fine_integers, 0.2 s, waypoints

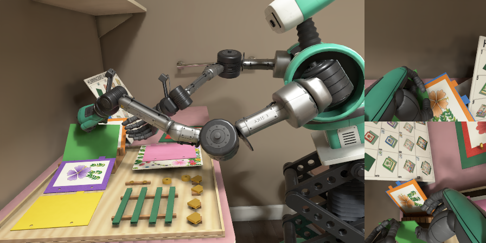R 693 118 109, 87 44 -23, 23 -76 -61, 36, tips 15 22 124, 21 72 125, 4 73 125, -12 73 122, -27 75 110. L 799 144 126, 25 -73 -63, -95 -31 -1, 6, tips 17 -31 107, 18 -60 108, 7 -45 62, -10 -43 55, -22 -42 51. Base. Camera 214 1038 385, 28 -92 -26, -96 -27 -7
69348,11750,10902,-20277,2145,-13578,3588,1530,2152,12397,2138,7212,12539,389,7268,12514,-1209,7346,12199,-2732,7499,10962,79931,14382,12610,19931,-14482,9517,619,1681,-3142,10737,1797,-6013,10831,661,-4509,6195,-1027,-4291,5530,-2201,-4199,5050,0,0,0

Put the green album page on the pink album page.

69523,11732,10847,-20281,2140,-13587,3597,1541,2129,12399,2135,7218,12537,393,7214,12509,-1206,7352,12195,-2726,7517,10961,79880,14707,12944,19720,-14337,9734,0,2081,-5043,9337,2297,-4013,9531,662,-4518,6197,-1050,-4324,5513,-2161,-4196,5049,3,-9,0
